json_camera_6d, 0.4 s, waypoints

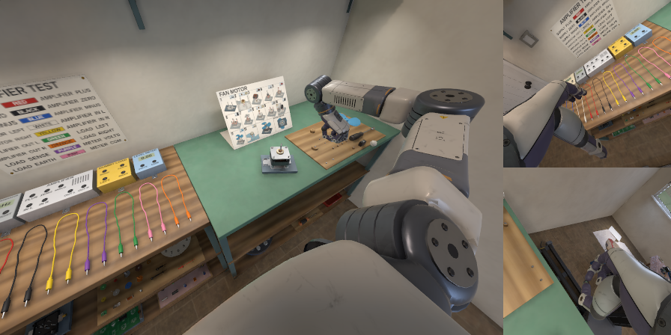R 328 -104 692, 1 69 73, 85 38 -37, 0, tips 18 35 106, 19 56 108, 6 45 64, -10 42 58, -22 41 52. L -518 191 131, 0 69 73, 59 59 -55, 96, tips 15 12 123, 21 -106 124, 4 -106 125, -13 -107 122, -28 -104 102. Base. Camera 612, 0 -69 -73
{"right": {"position": [0.328, -0.104, 0.692], "rotation": [0.532, -0.617, 0.580, 0.847, 0.382, -0.370], "gripper": 0.000, "thumb": [0.018, 0.035, 0.106], "index": [0.019, 0.056, 0.108], "middle": [0.006, 0.045, 0.064], "ring": [-0.010, 0.042, 0.058], "little": [-0.022, 0.041, 0.052]}, "left": {"position": [-0.518, 0.191, 0.131], "rotation": [0.807, -0.430, 0.405, 0.591, 0.587, -0.554], "gripper": 0.096, "thumb": [0.015, 0.012, 0.123], "index": [0.021, -0.106, 0.124], "middle": [0.004, -0.106, 0.125], "ring": [-0.013, -0.107, 0.122], "little": [-0.028, -0.104, 0.102]}, "base": [0.000, 0.000, 0.000]}

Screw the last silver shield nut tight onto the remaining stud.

{"right": {"position": [0.292, -0.110, 0.692], "rotation": [0.037, -0.736, 0.676, 0.999, 0.012, -0.042], "gripper": 0.000, "thumb": [0.018, 0.039, 0.104], "index": [0.019, 0.053, 0.106], "middle": [0.006, 0.045, 0.064], "ring": [-0.011, 0.042, 0.058], "little": [-0.021, 0.041, 0.053]}, "left": {"position": [-0.518, 0.190, 0.131], "rotation": [0.807, -0.430, 0.405, 0.590, 0.587, -0.554], "gripper": 0.096, "thumb": [0.015, 0.012, 0.123], "index": [0.021, -0.106, 0.124], "middle": [0.004, -0.106, 0.125], "ring": [-0.013, -0.107, 0.122], "little": [-0.028, -0.104, 0.102]}, "base": [0.000, 0.000, 0.000]}
